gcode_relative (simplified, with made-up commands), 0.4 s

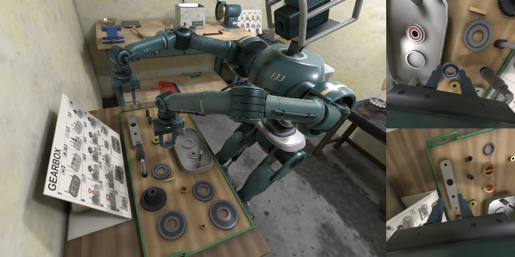R 605 -240 170, 0 0 -100, -100 0 0, 34. L 487 -35 81, 1 0 -100, 100 -1 1, 41. Base. Camera 622 505 676, -31 -67 -68, -93 36 7

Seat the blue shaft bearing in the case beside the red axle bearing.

T2 G91 G1 X-77.9 Y-7.4 Z-7.1 A0.0 B0.0 C0.0 S31.0
